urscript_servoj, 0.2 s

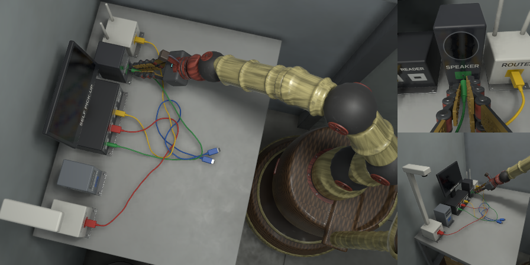R joints 13 -6 42 97 100 16 67, 712 -84 62, 78 9 -62, 11 -99 -1, 10. Torso joints 23. Camera 393 317 1491, 6 -19 -98, -94 -33 0
servoj([0.2332, -0.1028, 0.7299, 1.6853, 1.7523, 0.2792, 1.1693])
rq_move(236)
set_torso([0.023])

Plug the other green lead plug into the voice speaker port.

servoj([0.2310, -0.0928, 0.7281, 1.6757, 1.7526, 0.2778, 1.1700])
rq_move(254)
